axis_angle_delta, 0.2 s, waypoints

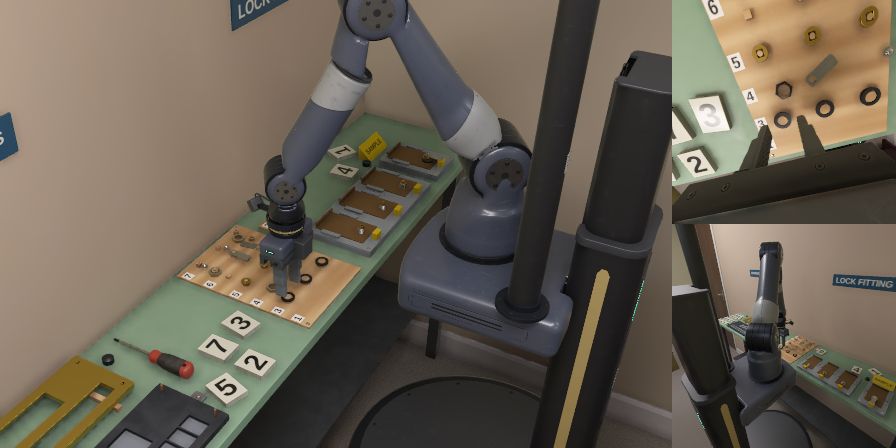R 360 206 41, -1 -1 -100, -2 -100 1, 38. Base. Camera -260 1253 1008, 37 -74 -57, -89 -46 2

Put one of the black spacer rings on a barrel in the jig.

position: 0.1 0.3 -0.8; rotation: 1.00 -0.02 -0.06 0.4
base: 0.0 0.0 0.0
